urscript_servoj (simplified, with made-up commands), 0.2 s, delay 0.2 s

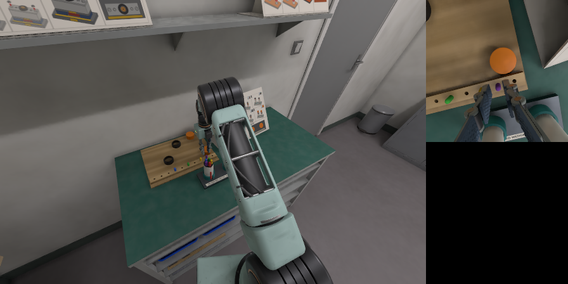R joints -18 55 -10 74 11 52 -19, 626 126 80, 0 1 -100, 41 -91 0, 24. Torso joints 394. Base. Camera 3 129 735, 72 -5 -69, -7 -100 0
servoj([-0.3096, 0.9531, -0.1742, 1.2980, 0.1889, 0.9007, -0.3276])
rq_move(211)
set_torso([0.394])
set_base([0.000, 0.000, 0.0000])

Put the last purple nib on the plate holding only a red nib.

servoj([-0.3086, 0.9540, -0.1719, 1.3070, 0.1916, 0.8858, -0.3290])
